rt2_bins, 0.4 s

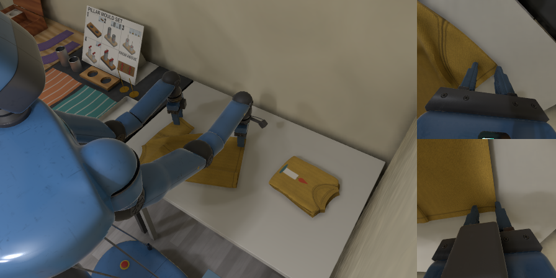R 698 -119 25, 0 0 -100, 90 44 0, 39. L 632 191 25, 0 0 -100, 90 44 0, 39. Base. Camera -83 -667 1129, 48 45 -75, 63 -77 -6

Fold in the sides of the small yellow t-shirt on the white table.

0 128 128 121 128 128 128 150 128 127 121 128 128 128 151 128 128 128
